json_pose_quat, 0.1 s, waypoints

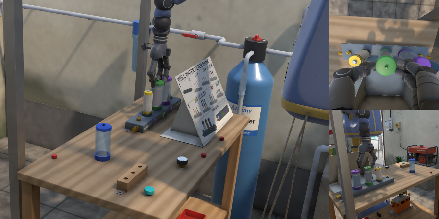R 801 -443 170, 0 0 -100, 0 -100 0, 49, tips 0 -33 176, 15 38 178, -15 39 178. Base. Camera -21 1427 798, 36 -87 -35, -91 -41 8
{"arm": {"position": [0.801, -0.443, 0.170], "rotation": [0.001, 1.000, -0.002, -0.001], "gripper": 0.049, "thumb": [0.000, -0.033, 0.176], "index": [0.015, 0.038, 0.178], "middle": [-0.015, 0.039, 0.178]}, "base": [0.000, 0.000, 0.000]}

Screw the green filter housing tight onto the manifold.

{"arm": {"rotation": [0.002, 0.993, -0.119, 0.000], "gripper": 0.034, "thumb": [0.000, -0.018, 0.171], "index": [0.015, 0.026, 0.175], "middle": [-0.015, 0.026, 0.175]}, "base": [0.000, 0.000, 0.001]}
